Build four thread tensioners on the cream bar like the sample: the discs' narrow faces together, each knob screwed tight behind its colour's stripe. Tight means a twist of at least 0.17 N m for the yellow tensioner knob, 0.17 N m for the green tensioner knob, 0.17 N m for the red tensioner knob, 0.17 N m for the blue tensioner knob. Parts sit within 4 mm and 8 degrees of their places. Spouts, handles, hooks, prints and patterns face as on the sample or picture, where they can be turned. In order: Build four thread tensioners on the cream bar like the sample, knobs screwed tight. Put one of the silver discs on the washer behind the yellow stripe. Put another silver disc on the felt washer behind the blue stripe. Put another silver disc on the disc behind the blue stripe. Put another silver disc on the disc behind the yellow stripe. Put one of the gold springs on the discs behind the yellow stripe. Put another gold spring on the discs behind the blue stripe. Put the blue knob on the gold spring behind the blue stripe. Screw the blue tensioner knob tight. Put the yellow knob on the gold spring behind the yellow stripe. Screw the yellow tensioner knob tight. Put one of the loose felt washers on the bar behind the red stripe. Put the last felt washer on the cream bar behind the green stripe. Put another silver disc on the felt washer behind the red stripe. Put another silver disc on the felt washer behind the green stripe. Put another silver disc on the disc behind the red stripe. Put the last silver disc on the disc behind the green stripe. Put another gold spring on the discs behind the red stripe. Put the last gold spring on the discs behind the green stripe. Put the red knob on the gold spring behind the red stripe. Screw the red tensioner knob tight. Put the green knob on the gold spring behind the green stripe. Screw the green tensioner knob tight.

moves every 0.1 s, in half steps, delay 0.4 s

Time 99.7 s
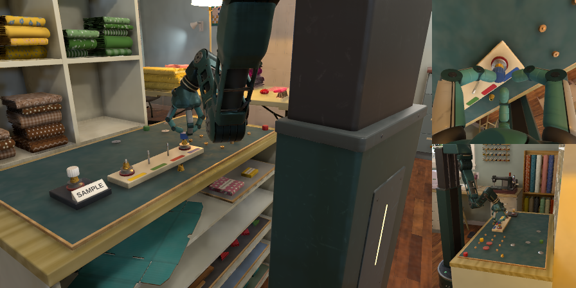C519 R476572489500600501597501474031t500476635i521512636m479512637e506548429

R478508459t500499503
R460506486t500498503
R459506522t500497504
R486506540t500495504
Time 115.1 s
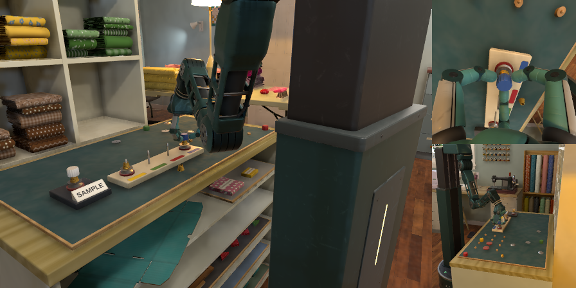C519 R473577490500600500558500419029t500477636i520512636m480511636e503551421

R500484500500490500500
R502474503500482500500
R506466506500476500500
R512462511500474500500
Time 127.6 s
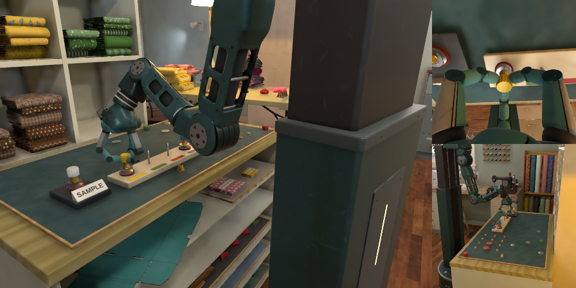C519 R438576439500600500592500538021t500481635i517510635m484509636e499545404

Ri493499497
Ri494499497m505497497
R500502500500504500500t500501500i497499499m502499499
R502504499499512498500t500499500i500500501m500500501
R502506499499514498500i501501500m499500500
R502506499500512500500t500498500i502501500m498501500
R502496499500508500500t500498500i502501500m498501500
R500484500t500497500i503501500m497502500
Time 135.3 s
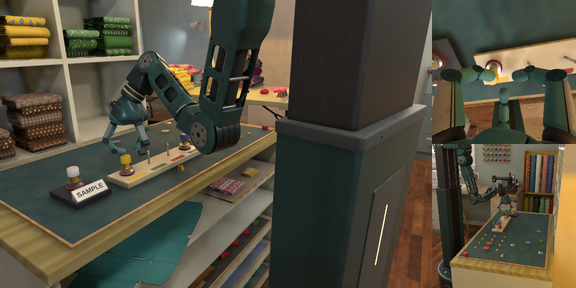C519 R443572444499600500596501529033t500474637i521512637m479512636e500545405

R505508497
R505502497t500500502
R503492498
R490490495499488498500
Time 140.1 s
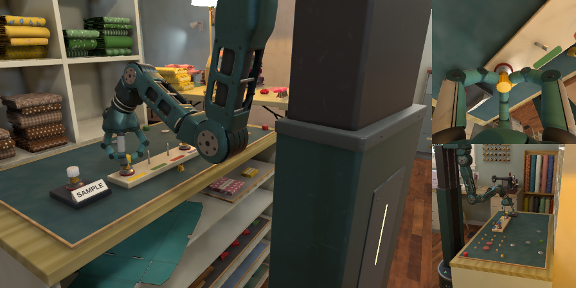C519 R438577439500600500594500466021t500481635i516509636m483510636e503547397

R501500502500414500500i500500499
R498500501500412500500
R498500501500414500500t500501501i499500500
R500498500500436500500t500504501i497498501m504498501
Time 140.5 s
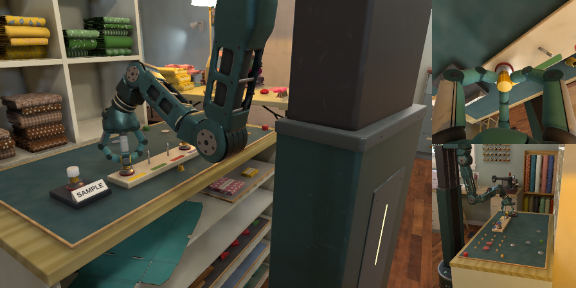C519 R438577439500600500600500490026t500479635i518510636m481511636e502547399

R500498500500466500500
R500500500t500504500i496498500m504498500
R501500502499506498500t500502498i496498497m504498497
R501502502499538498500t500507495i489494492m511494492
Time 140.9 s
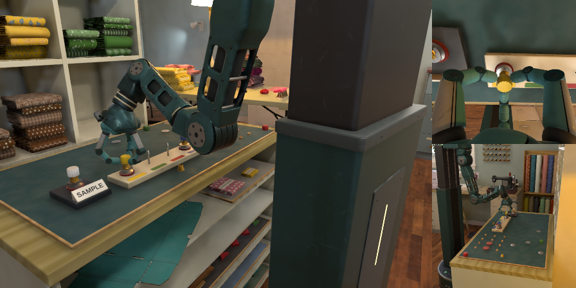C519 R438577439500600500585500553027t500479636i518511636m480511636e497545405

R500502500500570500500t500512491i484491486m516491487
R502500499501588502500i484491487m517490487
R501498497500592500500
R501498497500594500500
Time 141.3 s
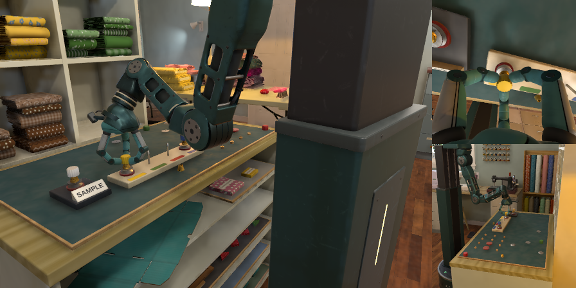C519 R438577439500600500577500564022t500481637i516510637m482510637e495544407

R501498497500594500500
R499498498501568502500
R497498499503530501500
hold
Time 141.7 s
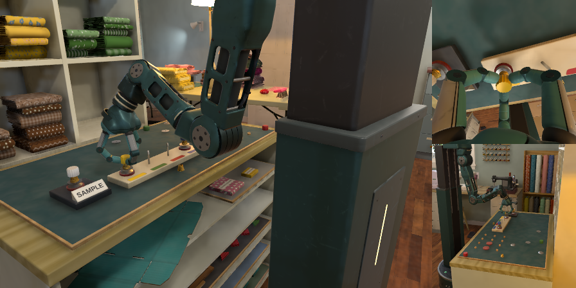C519 R438577439501600500599499510020t500482636i515509636m483510636e501546401

hold
Rt500508495i489493493m511494493
Rt500502499i497498499m503498499
Rt500499500i501500500m499500500
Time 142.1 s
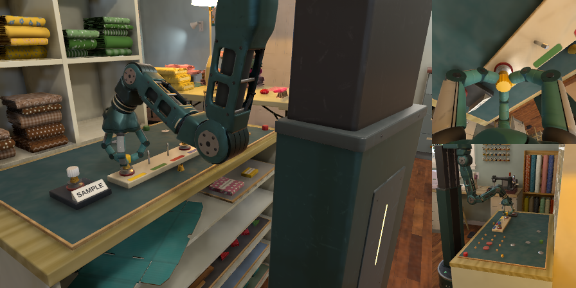C519 R439577439500600499594500465020t500482636i516509636m484509636e503547397

Rt500498500i501501500m499501500
Rt500498500i502501500m498501500
Rt500497499i502501499m498501499
Rm498501499
hold
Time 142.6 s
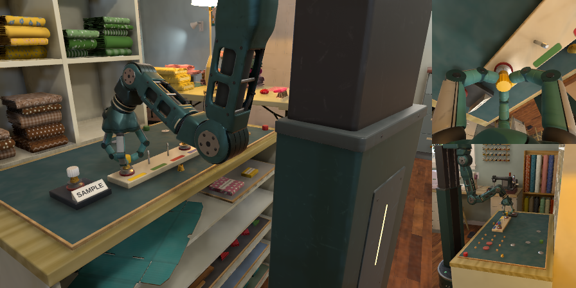C519 R439577439501600500593499464022t500481636i516509636m483510636e503547397

hold
Rt500500501i501501501m500500501
hold
Rt500500501
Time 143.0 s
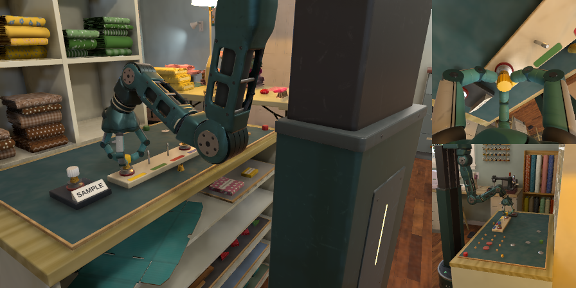C519 R438577439500600500593500463027t500478636i519511636m481511636e503547397

hold
R500498500
R500488500
R500478500500498500500
R500466500500494500500
R500456500500490500500
R500454500500486500500
R500460500500484500500
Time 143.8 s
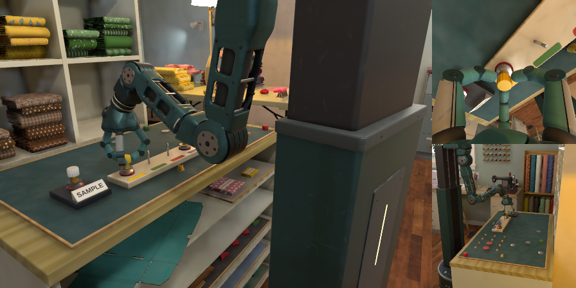C519 R438576439501600500593500463029t500477637i520511637m480511636e502547397

R501470502500486500500
R501478502499488498500
R500484500499492498500
R498490501500496500500
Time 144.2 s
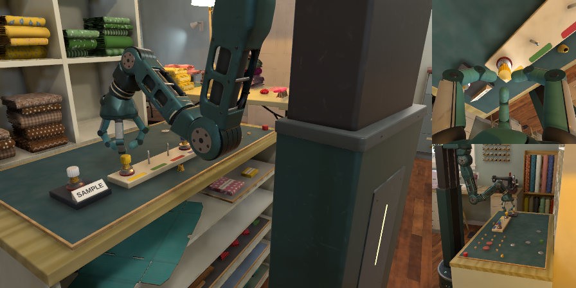C519 R438567439500600500595500470029t500477637i520511637m480511636e499546400

R499496498498498501500
hold
R500500500500500500500
hold
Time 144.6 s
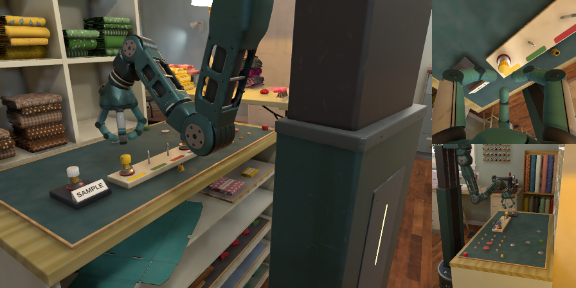C519 R438562439501600500598499479029t500477637i520511637m480511636e496545403

B500500499
B499500495
B497500487
B496500477
R503500501 B494500469
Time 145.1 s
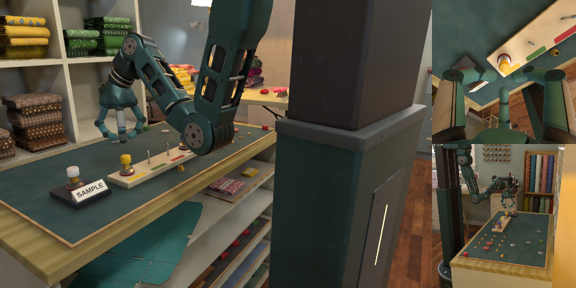C519 R438561439500600500598500480029t500477637i520511637m480511636e496545403

B492500462
B491500455
B490500448
B488501442
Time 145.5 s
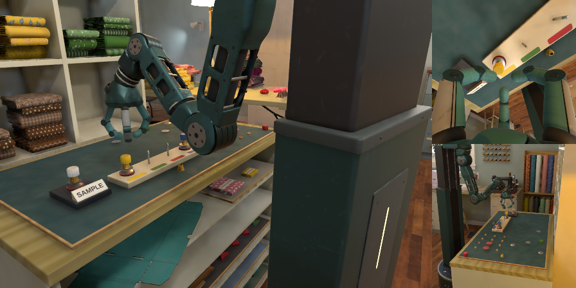C519 R442561442500600500597500475029t500477637i520511637m480511636e498545404

R503500501 B487501436
B486501431
B486501428
B485501424
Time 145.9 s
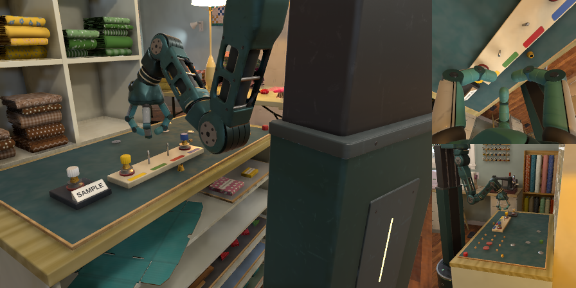C519 R456562451500600500592500462029t500477637i520511637m480511636e504545405

B484501421
B483501418
B484501417
B484501418
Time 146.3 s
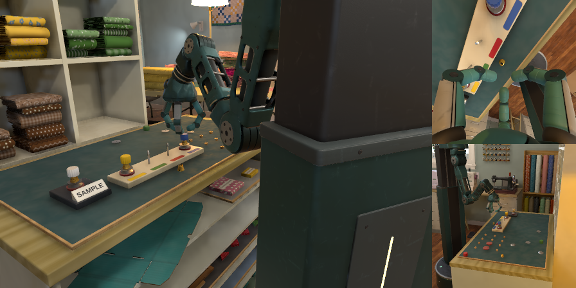C519 R478562460500600500582500443029t500477637i520511637m480511636e515545404

B484502418
B484501420
B484501423
B485501426
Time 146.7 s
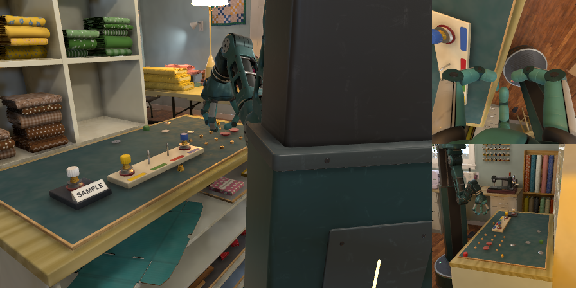C519 R505561464500600500565500424029t500477637i520511637m480511636e527545401

B486501429
B487501435
B488501441
B489501447
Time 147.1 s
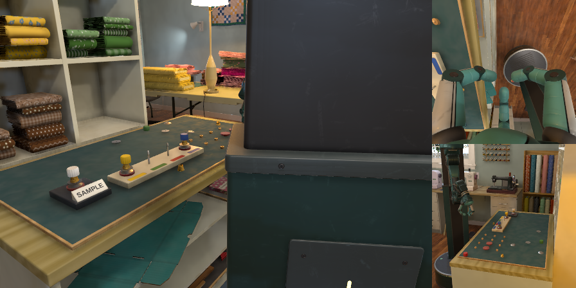C519 R532562461500600500545500411029t500477637i520511637m480511636e538545395

R498500501 B491501454
B492501461
B494501469
B495501477
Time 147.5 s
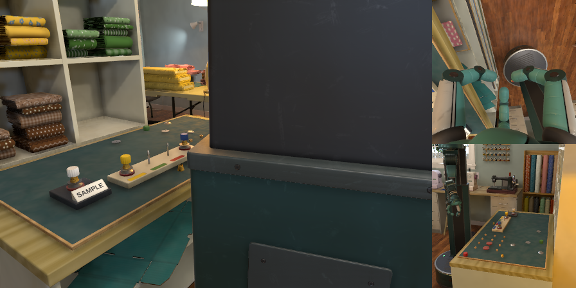C519 R552562454500600500527500404029t500477637i520511637m480511636e546545388

B497501485
R498500501 B498501492
B503501497
B511501497
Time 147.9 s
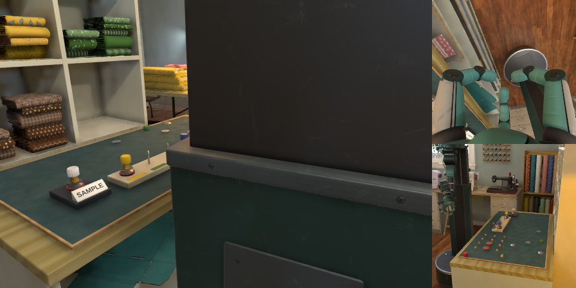C519 R563561449500600500516500401029t500477637i520511637m480511636e550545383

B521500494
B530500489
B539500486
B547500484
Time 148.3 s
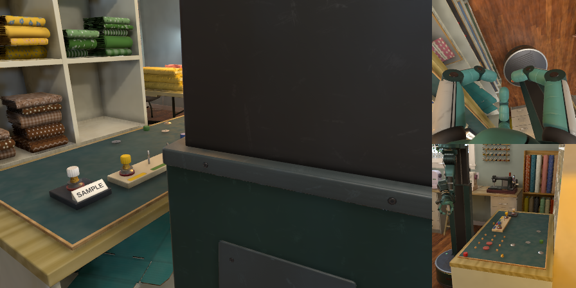C519 R565561448500600500514500401029t500477637i520511637m480511636e551545382

B554499482
B559499480
B563499480
B566499480
